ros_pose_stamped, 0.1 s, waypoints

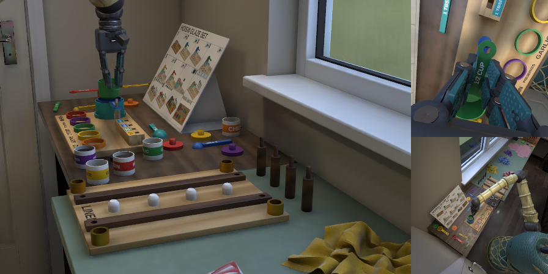R 682 -160 145, 0 0 -100, -99 16 0, 18. Base. Camera 90 -1734 497, 47 83 -30, 87 -50 0
pose: {position: {x: 0.6824, y: -0.1605, z: 0.1453}, orientation: {x: -0.649, y: 0.761, z: 0.000, w: 0.001}}
gripper: {position: 0.0176}
base: {forward: 0.0000, left: 0.0000, turn_left: 0.000}

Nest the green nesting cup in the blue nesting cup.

pose: {position: {x: 0.6824, y: -0.1602, z: 0.1304}, orientation: {x: -0.649, y: 0.761, z: 0.000, w: 0.002}}
gripper: {position: 0.0108}
base: {forward: 0.0001, left: 0.0000, turn_left: 0.000}
